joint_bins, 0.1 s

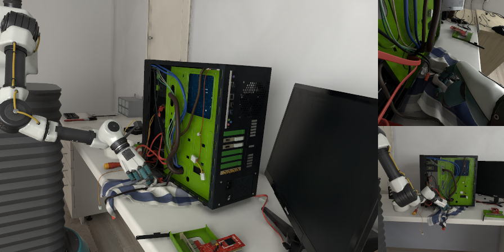R joints -12 29 89 -16 -56 119, 383 -509 764, 48 1 -88, 1 -100 -1, 14, tips 16 38 121, 23 64 124, 6 71 124, -10 40 63, -21 40 57. Torso joints 383. Camera -17 -1414 1188, 52 83 -21, 85 -52 6

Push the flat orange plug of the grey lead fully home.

128 128 128 128 128 128 46 128 126 129 128 129 129 128 128 128 128 128 128 128 128 127 128
